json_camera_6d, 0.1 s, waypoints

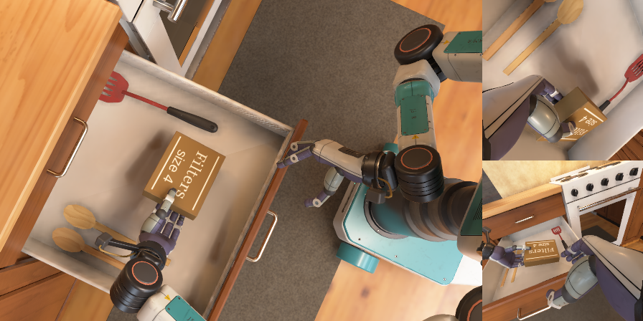R 105 39 868, -62 53 58, -53 -83 18, 72, tips 15 4 122, 21 91 122, 4 91 123, -12 91 119, -28 91 103. L -150 78 961, 38 -83 40, 30 -30 -90, 35, tips 15 -18 122, 21 -67 123, 4 -68 122, -12 -67 120, -28 -66 108. Camera 1671, 1 -9 -100
{"right": {"position": [0.105, 0.039, 0.868], "rotation": [-0.580, 0.198, -0.790, -0.534, -0.825, 0.185], "gripper": 0.072, "thumb": [0.015, 0.004, 0.122], "index": [0.021, 0.091, 0.122], "middle": [0.004, 0.091, 0.123], "ring": [-0.012, 0.091, 0.119], "little": [-0.028, 0.091, 0.103]}, "left": {"position": [-0.150, 0.078, 0.961], "rotation": [-0.873, -0.468, -0.135, 0.302, -0.302, -0.904], "gripper": 0.035, "thumb": [0.015, -0.018, 0.122], "index": [0.021, -0.067, 0.123], "middle": [0.004, -0.068, 0.122], "ring": [-0.012, -0.067, 0.120], "little": [-0.028, -0.066, 0.108]}}

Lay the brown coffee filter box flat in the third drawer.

{"right": {"position": [0.144, 0.050, 0.922], "rotation": [-0.634, 0.131, -0.762, -0.368, -0.918, 0.148], "gripper": 0.072, "thumb": [0.015, 0.004, 0.122], "index": [0.021, 0.091, 0.122], "middle": [0.003, 0.092, 0.123], "ring": [-0.012, 0.092, 0.119], "little": [-0.028, 0.092, 0.104]}, "left": {"position": [-0.148, 0.077, 0.977], "rotation": [-0.901, -0.433, 0.001, 0.181, -0.379, -0.907], "gripper": 0.020, "thumb": [0.014, -0.036, 0.118], "index": [0.020, -0.058, 0.121], "middle": [0.004, -0.065, 0.122], "ring": [-0.013, -0.064, 0.119], "little": [-0.027, -0.064, 0.108]}}
